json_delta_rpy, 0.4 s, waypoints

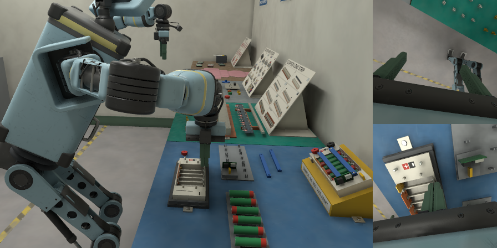R 416 -327 850, 0 -1 -100, 97 -23 1, 0. L 365 446 1071, 0 0 -100, 0 -100 0, 110. Base. Camera 220 -1155 1257, 16 93 -32, 99 -16 2

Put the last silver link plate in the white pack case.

{"right": {"position": {"x": 0.1, "y": -0.1, "z": -6.4}, "rotation": {"roll": 0.2, "pitch": 0.2, "yaw": 0.0}}, "left": {"position": {"x": -0.1, "y": 0.0, "z": 0.0}}, "base": {"forward": 0.0, "left": -0.1, "turn_left": 0.0}}
